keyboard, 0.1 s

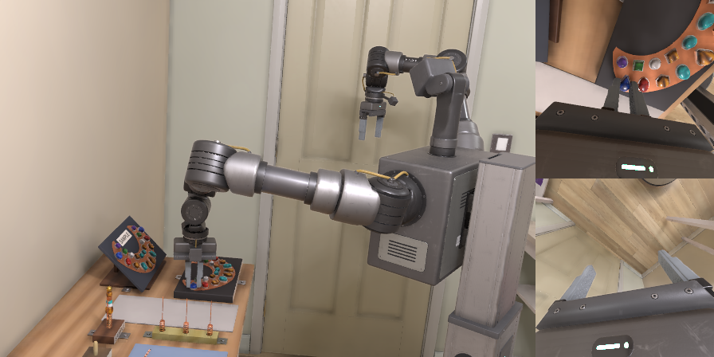R 388 285 1952, 0 100 0, -62 0 -78, 110. L -157 633 1378, 0 100 0, 98 0 18, 17. Base. Camera 670, 2 23 97, 100 -7 0

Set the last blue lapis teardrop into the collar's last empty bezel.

L> z15
